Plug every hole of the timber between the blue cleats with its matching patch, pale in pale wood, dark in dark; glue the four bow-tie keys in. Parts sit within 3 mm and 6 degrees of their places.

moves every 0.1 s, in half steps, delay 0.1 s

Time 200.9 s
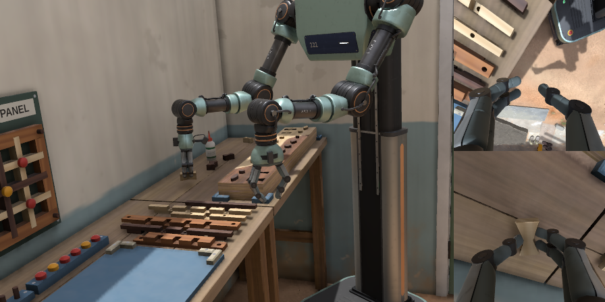C514 R456617666492600495519497402017t500483645i512517646m488517647e531563711 L521614563500600500599500516028t500523645i512479646m488479647e590557603

R576454438494428531500
R576478436496428532500
R562494448499442527500
R544498463501460520500
R524500481501476512500
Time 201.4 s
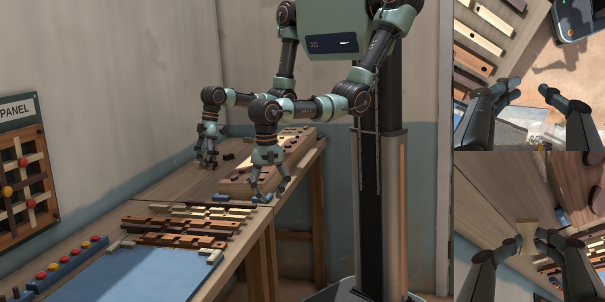C514 R472609652475595483567504425017t500483645i512517646m488517647e551569707 L521614562500600500599500516028t500523645i512479646m488479647e590557603

R509500493
hold
hold
hold
hold
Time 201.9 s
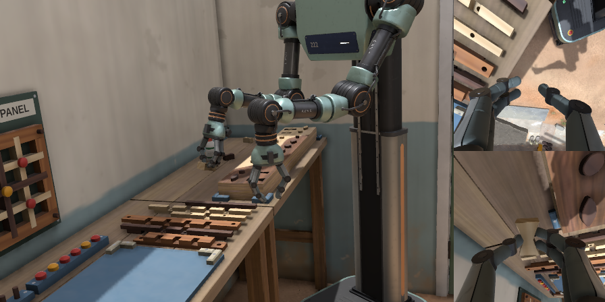C514 R474609650472594481574508433017t500483645i512517646m488517647e556569705 L521614562500600500599500516028t500523645i512479646m488479647e590557603

hold
L503498503
hold
hold
hold
B500500499
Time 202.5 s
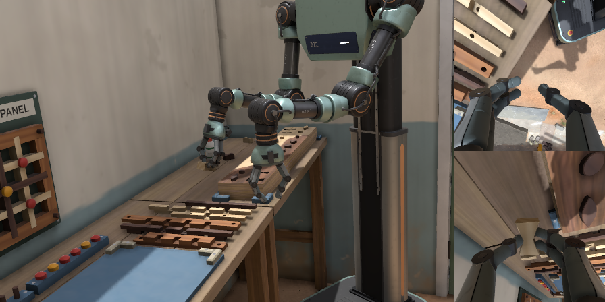C514 R475609650472594481574508433017t500483645i512517646m488517647e556569705 L521614563500600500599500516028t500523645i512479646m488479647e590557603

B499499495
B498497487
L501496502 B497495477
B497493468
R501498504 B496492460
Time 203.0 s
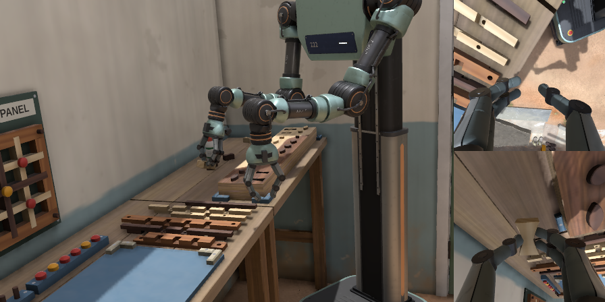C514 R474609657471594482571508430017t500483645i512517646m488517647e557569709 L516614568500600500599500512028t500523645i512479646m488479647e588557605

B494490453
B493489446
B492488439
B492487432
B491486428
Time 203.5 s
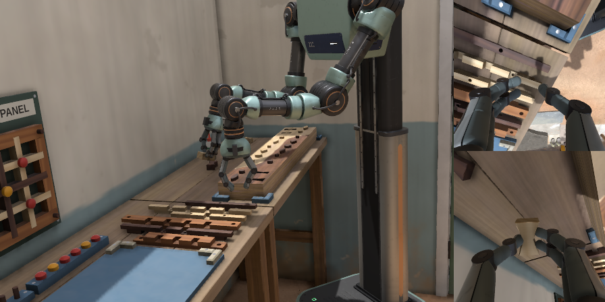C514 R473609690468594488556508417017t500483645i512517646m488517647e563569724 L498613595500600500600500493028t500523645i512479646m488479647e576557617

B490485424
B489483418
B489483415
B489483415
B489483414
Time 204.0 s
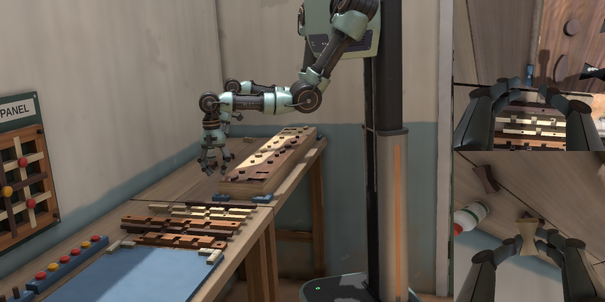C514 R483609739466594497530508405017t500483645i512517646m488517647e580569745 L481613641500600500594500465028t500523645i512479646m488479647e562557639

B489482412
B489483412
B489483415
B489484419
B490484421
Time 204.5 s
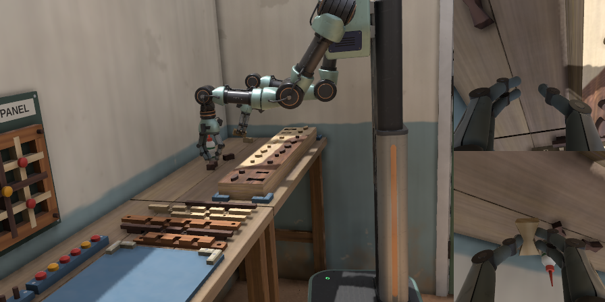C514 R510609786467594507500508400017t500483645i512517646m488517647e603569763 L477613693500600500579500438028t500523645i512479646m488479647e554557667

B490485425
B491487432
B492488437
B494489445
B494490452
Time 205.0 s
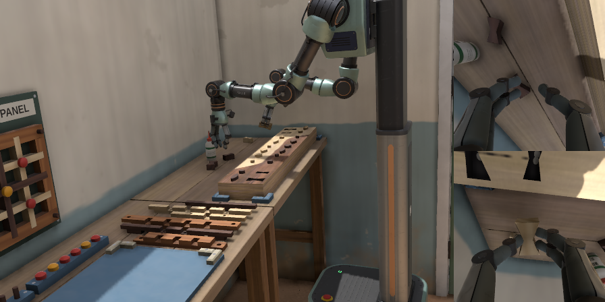C514 R542609817470594516475508403017t500483645i512517646m488517647e627569771 L487613735500600500560500420028t500523645i512479646m488479647e554557691

B495492459
B496494468
B497495475
R499498496502500499500 B498496484
B499498492
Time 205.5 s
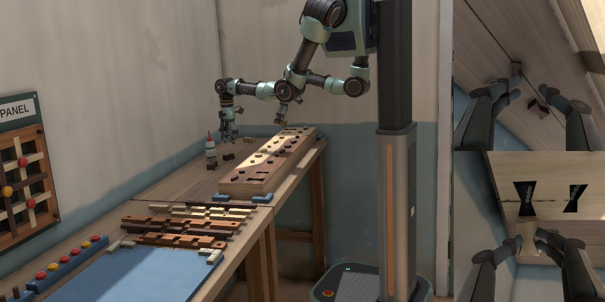C514 R560609829472594519463508407017t500483645i512517646m488517647e640569773 L495613755500600500550500413028t500523645i512479646m488479647e557557704

hold
hold
R501496498
hold
hold
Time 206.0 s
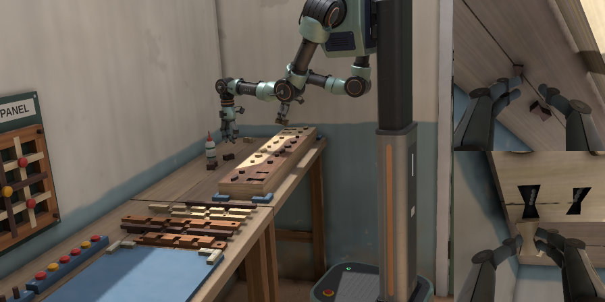C514 R561609829472594520463509408017t500483645i512517646m488517647e641569773 L496613756500600500549500413028t500523645i512479646m488479647e557557705

hold
hold
hold
R499498496496500487500 L495502505
R499498496492502471500 L489508513
R495498495490502465500 L483516521
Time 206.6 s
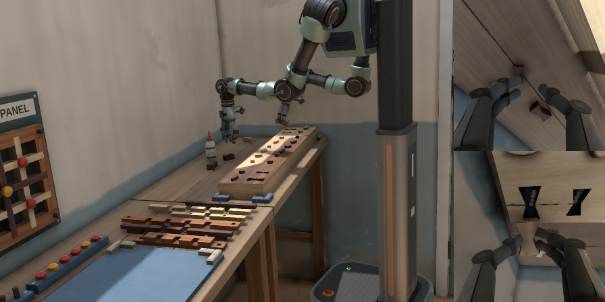C514 R561609829475595519463509408017t500483645i512517646m488517647e640569773 L496614756500600500549500413028t500523645i512479646m488479647e557557705

R495498495491502467500 L480524524
R499496496494502479500 L483524521
L491520513
L499510504
R505498496500500500500
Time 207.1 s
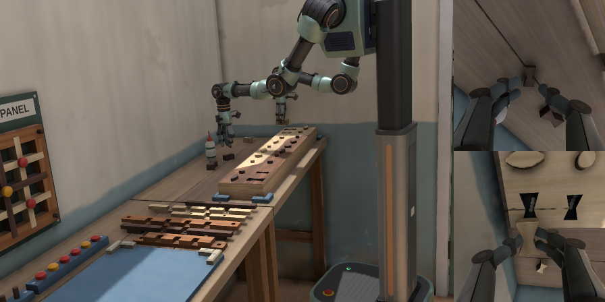C514 R561609829497599514464511408017t500483645i512517646m488517647e627566776 L491619762500600500549500413028t500523645i512479646m488479647e551552709

hold
hold
R498498501
R500498500
R506498498 L501500498
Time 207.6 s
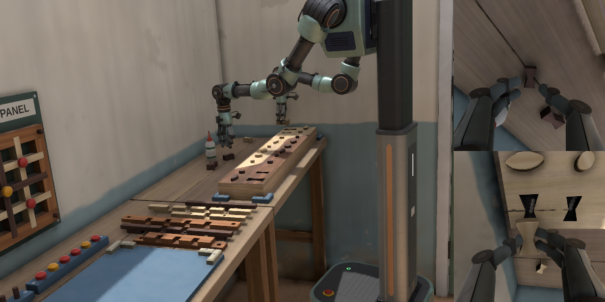C514 R561609829497599513464511408017t500483645i512517646m488517647e627566776 L491620762500600500549500413028t500523645i512479646m488479647e551551709

R523504492 L501516498
R537510486498498501500 L501534498
R541516484 L501542498
R536516486498498501500 L502540499t500496500i500504500m500505500
R521514492 L502530499t500495500m500506500
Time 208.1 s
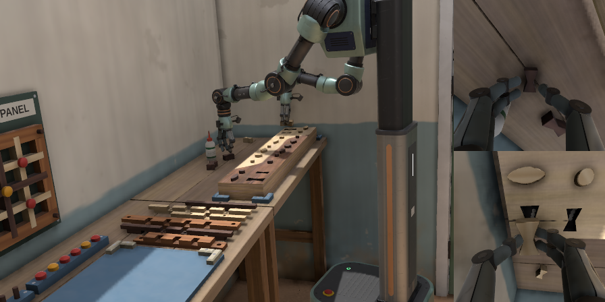C514 R567612827496599513464511407017t500483645i512517646m488517647e633568774 L491626762500600500549500413028t500523645i512479646m488479647e549550709

R508512498 L500518500i500504500
R502512499 L501508498t500495500i500504500m500506500
R501510498 L501502498t500495500i500504500m500506500
R501504496 Lt500495500i500504500m500506500
R502502493 Lt500501500i500505500m500501499
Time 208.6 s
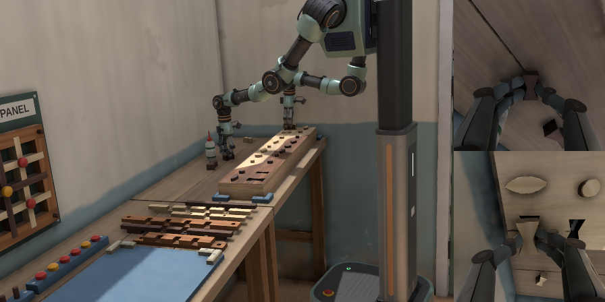C514 R569615826496599512465510407017t500483645i512517646m488517647e636568773 L491631762500600500549500413015t500517646i512484646m488486647e547549710

R502502493495500497500i500496499 L503486497t500497498i500502499m500503498
R501504496487500497500 L503478497t500494497i500503498m500505497
R499504504476500494500 L502480499i500501499
R498508509471500493500 Li500502499m500505499
R500508506484500496500
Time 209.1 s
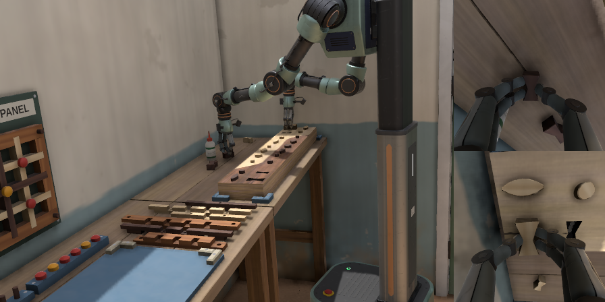C514 R569617825499600504465503406017t500482645i512516646m488516647e635568778 L491628762500600500549500413013t500516645i512485646m488487646e548550710

R500508500500500500500
R501504498507500502500 Lm500505498
hold
hold
hold
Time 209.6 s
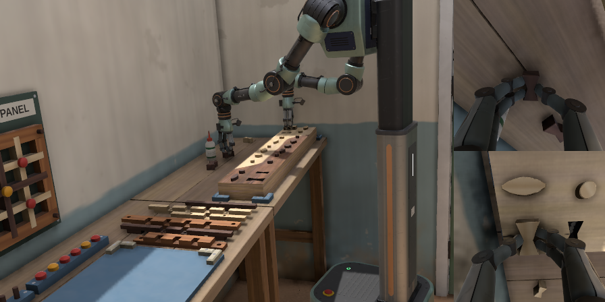C514 R569618826500600499465499406017t500483645i512517646m488517647e634567781 L491628762500600500549500413013t500516645i512485646m488487647e548550710

hold
hold
R499500498t500503499i500498500m500497499
Rt500501500i500500501m500500501
Rt500498500i500502500m500502500
R500496500t500497500i500503500m500503500
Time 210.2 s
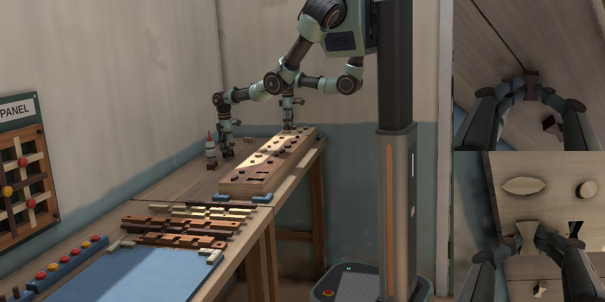C514 R569619826500600499465499406018t500482645i512517647m488517647e634567781 L491628762500600500549500413013t500516645i512485646m488487647e548550710

R501486502t500497500i500504500m500504500
R504476507i500502500
R512476520
R517488531t500499500i500501500
R513502523
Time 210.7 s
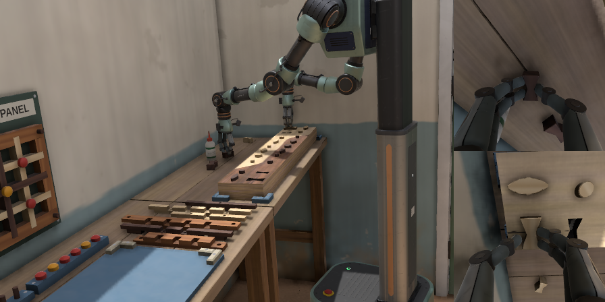C514 R570615828500600499465499406025t500479646i512520647m488521647e635567783 L491628762500600500549500413013t500516645i512485646m488487647e548550710

R507512509t500499500
R502510499
hold
hold
Ri500501500m500501500
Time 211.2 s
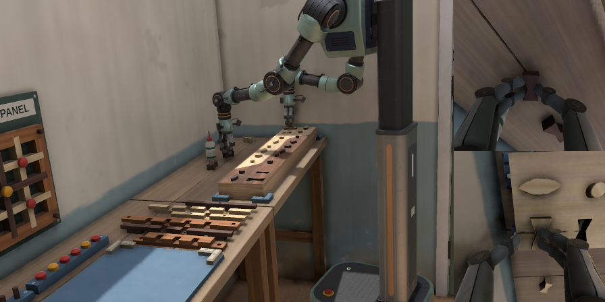C514 R571616831500600499465499406025t500478646i512521646m488520646e636566786 L491628762500600500549500413013t500516645i512485646m488487647e548550710

L501496498500502500500
R504500499 L504488484498506501500
R507494496502504499500m500501501 L509480466498512501500
R518490489502510499500 L517468441498522499500
R528484482502518499500 L524456421496530499500
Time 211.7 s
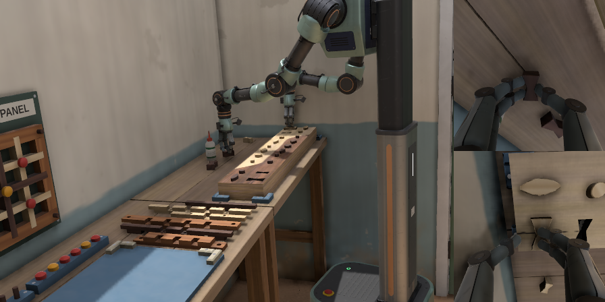C514 R572616831500600499463499407026t500478646i512521646m488522647e638567785 L492625758500600499544500410013t500516645i512485646m488487647e553555705

R544484471500528500500 L527446403496536499500
R560488463500540500500 L529442388494540500500
R575494456502548499500 L531446379493544498500
R580498453502552499500 L532456377493548496500
R578500453500552500500 L533470371493550496500
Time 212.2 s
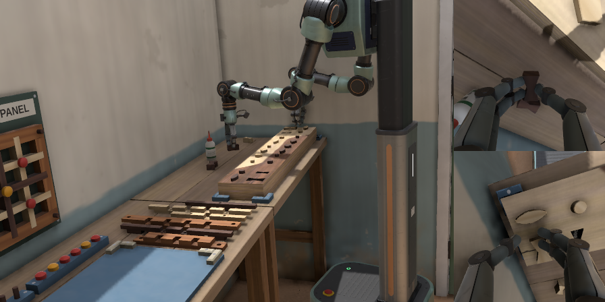C514 R584613824500600500440500420026t500478646i512521646m488522647e649569780 L498614734500600496515496401013t500516645i512485646m488487647e563565690

R567500459500546500500 L534486366493550496500
R548500470500534500500 L534496366493550496500
R532500481499522498500 L532498369492550494500
R516500489499512498500 L531500371492550494500
L532500375494548493500
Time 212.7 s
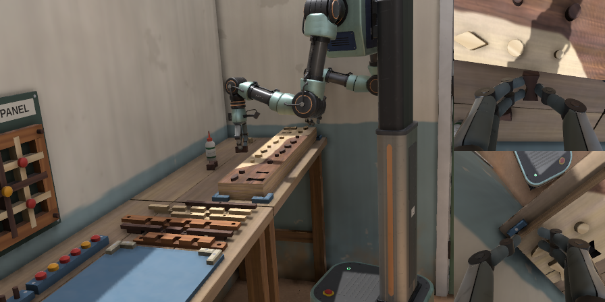C514 R599613815500600500416500446026t500478646i512521646m488522647e666569774 L507610700500600490470490405013t500516645i512485646m488487647e568568658

R501498498 L528500399496538495500
R502498499 L520498430496526495500
L511498464497514497500
L505498486
hold
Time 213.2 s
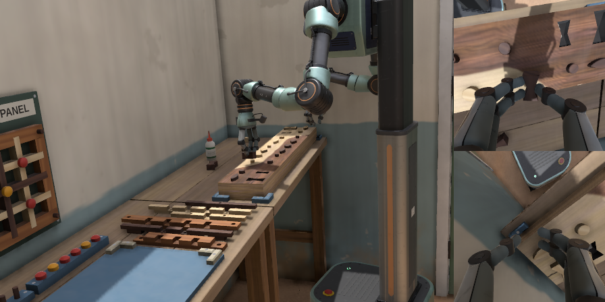C514 R600613814500600500415500448026t500478646i512521646m488522647e667569774 L512610677500599486442489419013t500516645i512485646m488487647e566557628

hold
L502498499
B502500506
B505501520
B510502538
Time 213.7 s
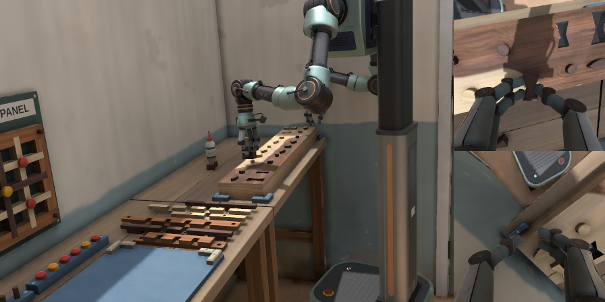C514 R599614814500600500415500448026t500478646i512521646m488522647e666569774 L512610677501599486443489419013t500516645i512485646m488487647e566556627

B514502553
B517502561
B517503562
B514503552
B509502536
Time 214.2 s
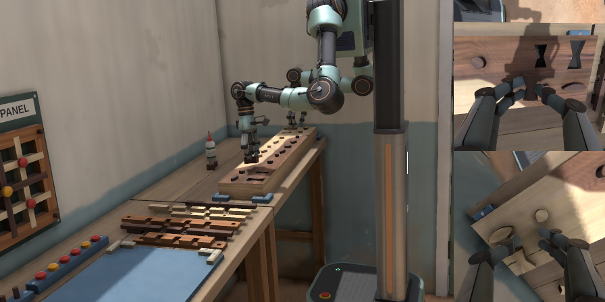C514 R574614810500600500425500433026t500478646i512521646m488522647e647569782 L513610659503599486458489410013t500516645i512485646m488487647e575556620

B503500516
hold
hold
hold
hold
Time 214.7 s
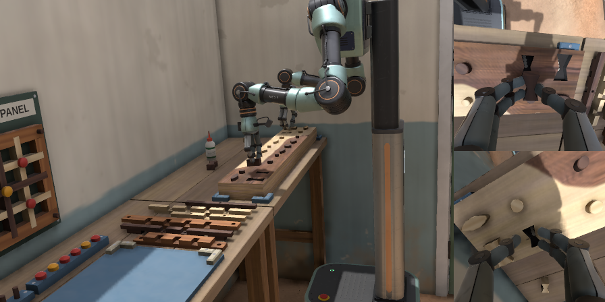C514 R566613807500600500430500429026t500478646i512521646m488522647e641569784 L515610652504599487464489407013t500516645i512485646m488487647e580556617

hold
hold
hold
hold
hold
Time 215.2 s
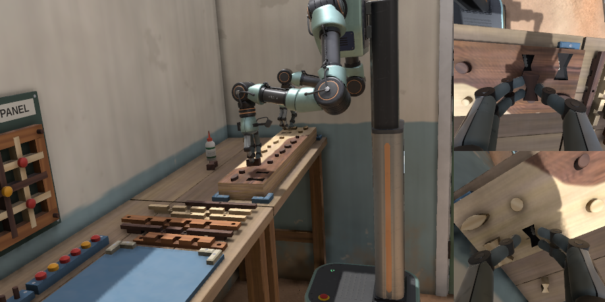C514 R566614807500600500430500429026t500478646i512521646m488522647e641569784 L515610652504599487464489407013t500516645i512485646m488487647e579556617

hold
hold
hold
hold
L517504495502502499500
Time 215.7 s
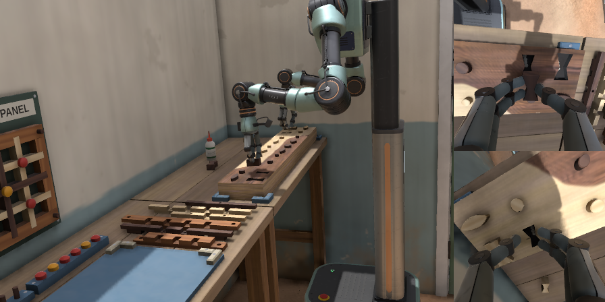C514 R566614807500600500430500429026t500478646i512521646m488522647e641569784 L515610652504599487464489407013t500516645i512485646m488487647e579556617

L532510489504506501500
L537516486504506501500
L530516488504506501500
L519514495
L508512500
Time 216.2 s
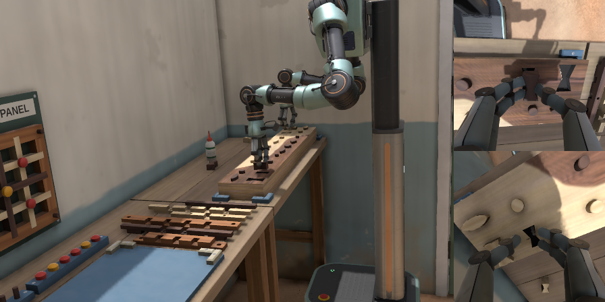C514 R566614807500600500430500429026t500478646i512521646m488522647e641569784 L521613650503599489460491409013t500516645i512485646m488487647e584552611

L502512501
L500510500
L501506502
L501504504502500499500
L501502504507500502500t500495499i500504499
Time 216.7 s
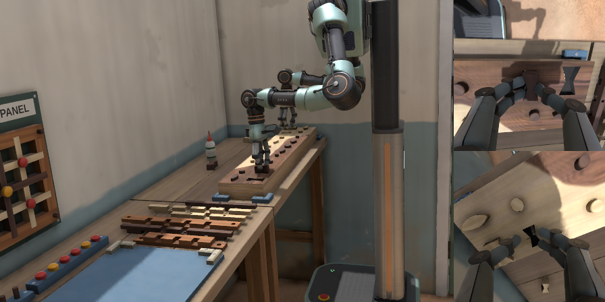C514 R566614807500600500430500429026t500478646i512521646m488522647e641569784 L521616650503599490460492409013t500516645i512485646m488487647e585553612

L501502502514500505500
L501504496522500506500
L504506491527500507500
L502508493516500504500
L501510498502500499500
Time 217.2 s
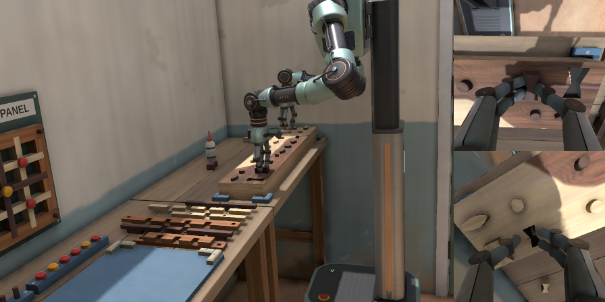C514 R566614807500600500430500429026t500478646i512521646m488522647e641569784 L522617649499600505460504409013t500516646i512486646m488487647e584542601

L501506502496500499500
L502502501496500499500
hold
L502500499
Lt500496499i500502499m500504499
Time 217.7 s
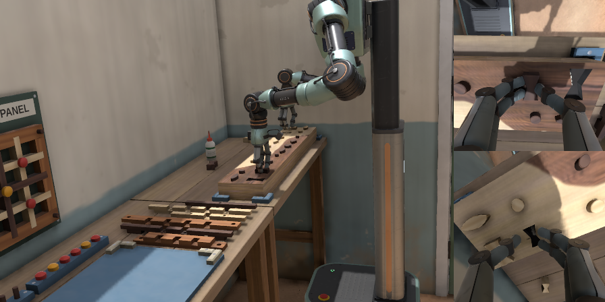C514 R566614807500600500430500429026t500478646i512521646m488522647e641569784 L522619650500600503460503408013t500516645i512486646m488486647e584543602

L502502499t500499500i500501500m500501500
Lt500501500i500499500m500499500
L502500499t500503500i500498500m500498500
L502496499t500504500i500497500m500497500
L501476496t500504500
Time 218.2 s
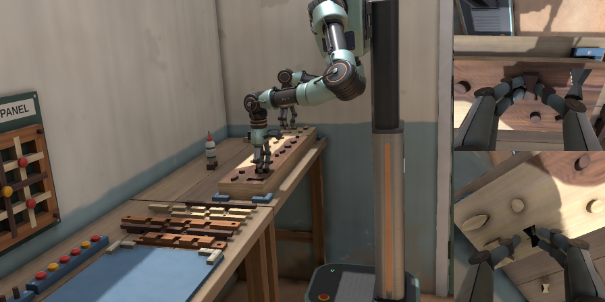C514 R566614807500600500430500429026t500478646i512521646m488522647e641569784 L522619650500600503460503408016t500517645i512484646m488484647e584543602

L498460492m500496500
L495464481t500501500i500499500m500498499
L490486472i500499500
L491512475
L497528490
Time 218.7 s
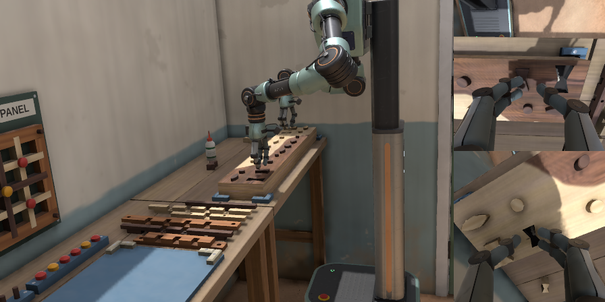C514 R566614807500600500430500429026t500478646i512521646m488522647e641569784 L520613645500600503460503408022t500520645i512482647m488481646e578532594

L502524499
hold
Li500498501
Lm500498501
R498498501 L501504498t500504500i500492502m500492501
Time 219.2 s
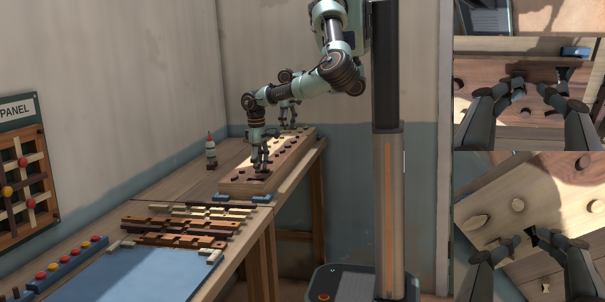C514 R566614807500600500430500429026t500478646i512521646m488522647e641569784 L520616645500600503460503408021t500520645i512483645m488483646e579535596

R493498504 L499496502498502501500t500505500i500490502m500491502
R484498511 L494490514499508502500i500490502m500490502
R472500518 L479484543499518502500i500491501m500494501
R460500528 L466482572499530502500i500499500m500500499
R448500537 L453486594498540501500i500502499m500502499
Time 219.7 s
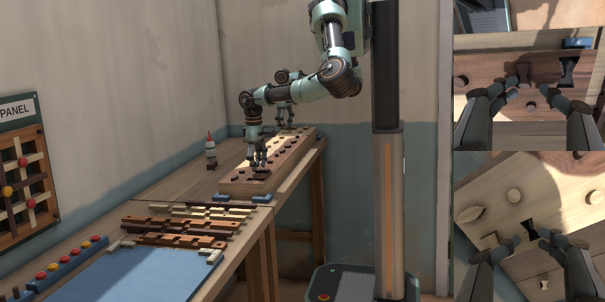C514 R561614809500600500430500429026t500478646i512521646m488522647e637569785 L516615650500600503452503412035t500525645i512473647m488473647e580540600

R443498541 L449494601498544501500
R436498545 L443496611499550502500
R432498546 L441498616499552502500m500501500
R430500546 L440498620498554501500i500501500
R430502546 L440498620498554501500
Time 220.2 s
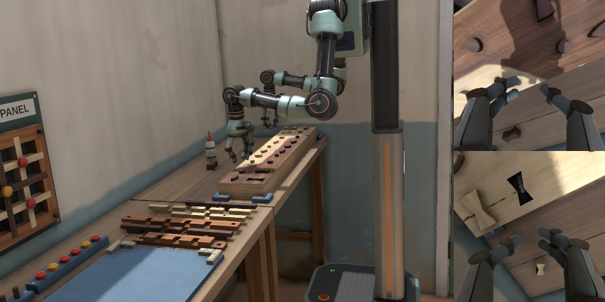C514 R545614820501600500430500429026t500478646i512521646m488522647e620568792 L502614678500600502420501440033t500525645i512475646m488476646e575566640

R430506546 L442502620499554502500
R430510546 L441506618499554502500
R431514544 L441512616499554502500
R433516543 L439516616499554502500
R440514537 L442520612499550502500
